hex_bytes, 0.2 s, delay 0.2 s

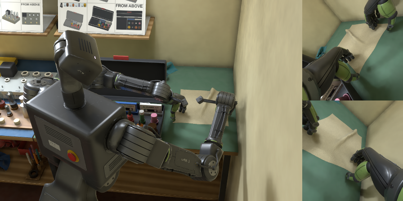R 263 1109 1212, 0 100 0, 22 0 98, 46, tips 15 17 124, 21 77 125, 4 77 125, -12 78 122, -28 80 110. L 79 1099 1241, 0 100 0, -59 1 -81, 54, tips 14 -13 124, 21 -81 125, 4 -81 126, -13 -82 122, -28 -84 109. Base. Camera 1953, -2 63 77, 100 4 0

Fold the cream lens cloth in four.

7F880480C8008008008608008008008008008008008008008008008008008008008058008208008008006F8800800800800800800800800800800800800800800800800800800
